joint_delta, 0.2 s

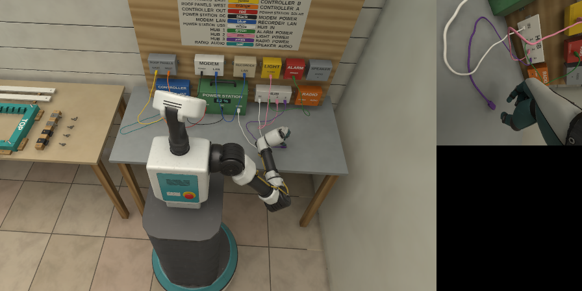R joints -9 40 110 2 -62 7, 421 -485 878, 5 -54 -84, 100 5 3, 13, tips 15 27 124, 15 67 125, 6 44 74, -10 40 66, -21 39 60. Torso joints 373. Base. Camera -604 -163 2168, 60 3 -80, 6 -100 1

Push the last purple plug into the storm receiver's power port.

R501448481417525465499t500500500i500500500m500500500r500500500l500500500 B500500500
